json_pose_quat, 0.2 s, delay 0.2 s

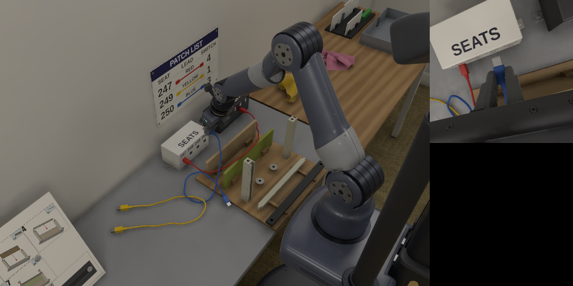R 586 -90 140, 33 -3 -94, -11 -99 -1, 14. Base. Camera -64 772 1135, 42 -58 -70, -81 -59 0
{"arm": {"position": [0.586, -0.090, 0.140], "rotation": [0.004, 0.984, -0.053, 0.169], "gripper": 0.014}, "base": [0.000, 0.000, 0.000]}

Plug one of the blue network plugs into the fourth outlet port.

{"arm": {"position": [0.589, -0.117, 0.076], "rotation": [0.001, 0.985, -0.016, 0.172], "gripper": 0.000}}
